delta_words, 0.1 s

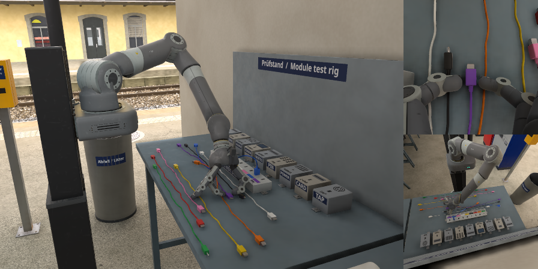R 83 546 1063, 10 81 -58, -96 -8 -28, 25, tips 0 -26 156, 30 125 157, 0 23 160, -30 124 157. Base. Camera 554, -1 28 96, 100 3 0

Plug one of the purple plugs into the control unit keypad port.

R left 2 down 9 near 1 tipaway 0 close 7t500503502i500500500m500495500r500501499 B500500500
